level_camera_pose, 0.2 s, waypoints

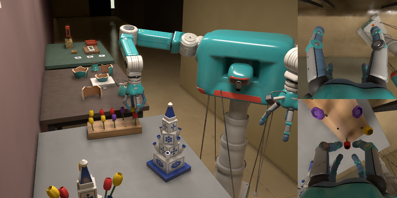R -66 553 1166, 0 100 1, 94 0 35, 37, tips 0 -25 123, 25 0 124, 0 25 123, -26 0 124. L 432 430 763, 0 100 0, -89 0 45, 126, tips 0 73 123, 73 0 123, 0 -73 123, -73 0 123. Base. Camera 679, 0 40 92, 100 0 0
R483638542500600501594500535037t500500500i500500500m500500500r500500500 L608608441500600500411500545126t500500500i500500500m500500500r500500500 B500500500

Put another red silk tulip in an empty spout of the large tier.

R483646541499600500594501535020t500509500i490500499m500491500r511500499 L608607441
